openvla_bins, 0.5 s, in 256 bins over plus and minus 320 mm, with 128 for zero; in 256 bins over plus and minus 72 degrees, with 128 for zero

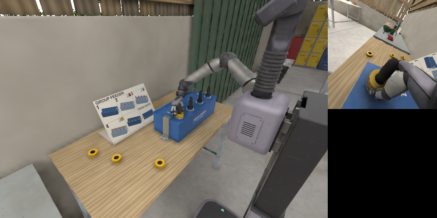R 98 32 1020, 21 96 20, -82 29 -49, 46, tips 14 11 105, 21 69 106, 6 69 105, -8 34 53. Base. Camera 713, 0 -86 -50

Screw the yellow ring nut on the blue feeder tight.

129 128 129 128 218 180 96 128 129 127 128 128 128 128 127 128 128 128 127 128 128 128
